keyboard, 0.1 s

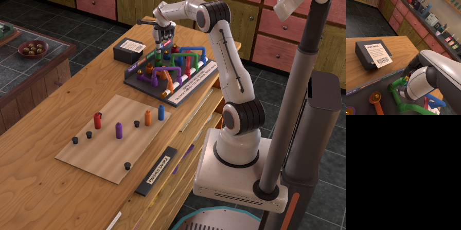R -21 1114 1793, 0 100 1, -3 -1 100, 14, tips 20 42 176, 23 91 178, 9 63 98, -14 59 88, -31 58 79. Base. Camera 1234, 3 65 76, 100 -5 0

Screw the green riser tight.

> x1 thumb -7 2 -1 index 6 -2 0
